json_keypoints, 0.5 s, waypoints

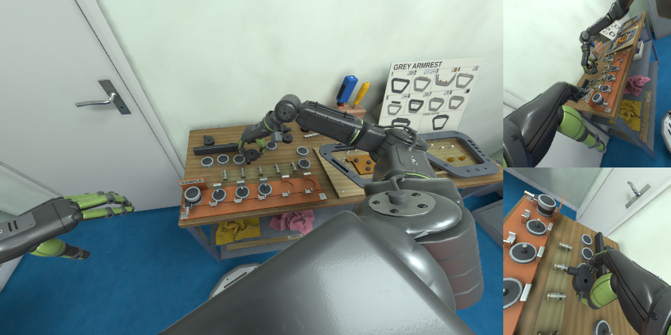R 464 -259 78, -2 -1 -100, 67 74 -2, 41, tips 15 20 124, 23 77 125, 5 74 125, -10 42 56, -22 42 51. L 335 170 196, 10 -29 -95, -33 89 -31, 96, tips 15 12 123, 21 -106 124, 4 -106 125, -13 -107 122, -28 -104 102. Base. Head -30 52. Camera 86 -38 553, 53 -31 -79, -50 -87 0
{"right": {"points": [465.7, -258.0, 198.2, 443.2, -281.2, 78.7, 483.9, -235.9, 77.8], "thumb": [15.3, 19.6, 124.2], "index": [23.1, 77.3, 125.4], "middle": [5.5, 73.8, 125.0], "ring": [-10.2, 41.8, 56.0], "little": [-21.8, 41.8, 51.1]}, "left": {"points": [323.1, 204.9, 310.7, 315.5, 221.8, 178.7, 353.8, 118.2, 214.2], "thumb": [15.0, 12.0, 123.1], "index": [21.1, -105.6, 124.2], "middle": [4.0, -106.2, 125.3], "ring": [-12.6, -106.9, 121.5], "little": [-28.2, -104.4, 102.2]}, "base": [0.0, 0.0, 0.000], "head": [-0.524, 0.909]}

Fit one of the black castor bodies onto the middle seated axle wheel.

{"right": {"points": [380.3, -174.3, 208.5, 363.4, -191.8, 88.8, 392.6, -156.3, 88.3], "thumb": [18.2, 51.4, 114.3], "index": [22.1, 57.2, 120.7], "middle": [5.8, 58.8, 120.0], "ring": [-10.7, 43.6, 55.2], "little": [-21.2, 41.1, 51.4]}, "left": {"points": [323.1, 205.3, 310.7, 315.5, 222.1, 178.7, 353.8, 118.6, 214.2]}, "base": [-0.1, 0.2, 0.000]}
